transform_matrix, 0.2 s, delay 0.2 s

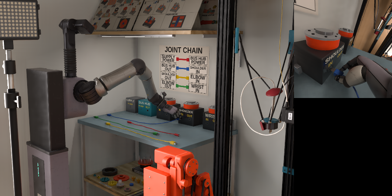R 617 -274 904, 59 0 -81, 4 -100 3, 4, tips 13 28 104, 13 52 105, 6 38 53, -8 36 47. Base. Camera -1001 -1725 1401, 67 72 -17, 73 -68 0
matrix: 0.810 0.040 0.586 0.617 0.051 -0.999 -0.002 -0.274 0.585 0.031 -0.811 0.904; gripper: 0.004; thumb: 0.013 0.028 0.104; index: 0.013 0.052 0.105; middle: 0.006 0.038 0.053; ring: -0.008 0.036 0.047
base: 0.000 0.000 0.000

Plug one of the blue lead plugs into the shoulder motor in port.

matrix: 0.808 0.041 0.588 0.627 0.051 -0.999 0.000 -0.273 0.587 0.030 -0.809 0.904; gripper: 0.000; thumb: 0.014 0.038 0.101; index: 0.014 0.043 0.102; ring: -0.008 0.036 0.048
